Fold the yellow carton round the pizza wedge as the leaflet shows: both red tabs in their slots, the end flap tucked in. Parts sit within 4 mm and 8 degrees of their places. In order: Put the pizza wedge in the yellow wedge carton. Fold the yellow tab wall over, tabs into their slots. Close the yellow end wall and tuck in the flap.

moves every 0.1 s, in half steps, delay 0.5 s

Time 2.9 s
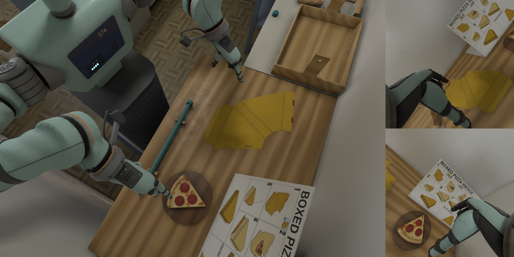C568 R475614260500600500580500440061t513489603i513589604m505537562e385575254 L524627342500600500420500560061t513511603i513411604m505463563e528601426

R502498499
R512504492499502496500
R525512480497504487500e510504499
R538520467494506478500e511500501
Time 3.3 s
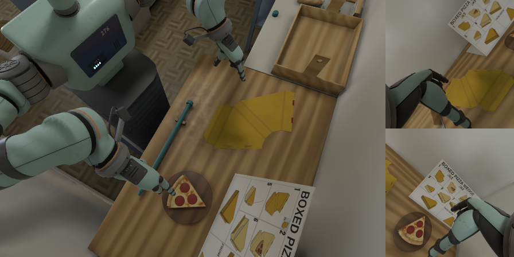C568 R476614261500600500580500440061t513489603i513589604m505537562e385575254 L525627342500600500420500560061t513511603i513411604m505463563e528601426

R547530456493506474500e516502500
R554540450495502470500e520506499
R554550450495498467500e520508499
R548560455498492467500e523510499
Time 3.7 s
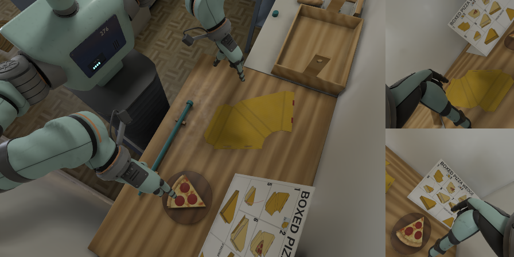C568 R479616258504600499579496438061t513489603i513589604m505537562e386576253 L525627342500600500420500560061t513511603i513411604m505463563e528601426

R536568466503482470500e521506500
R516578478510474478500e518506500
R493586492514470488500e517510498
R471590504520468499500e518508500
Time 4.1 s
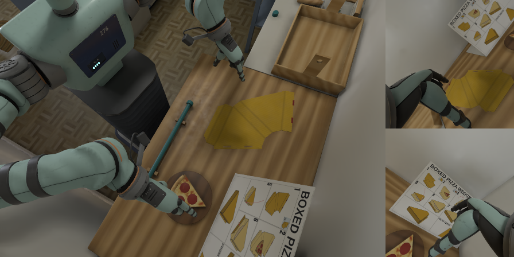C568 R491625247525597496575478437061t513489603i513589604m505537562e389576253 L525627342500600500420500560061t513511603i513411604m505463563e528601426

R453590510525468510500
R438584511524472519500
R434568510521476521500e517504501
R437552510518482521500e513506499
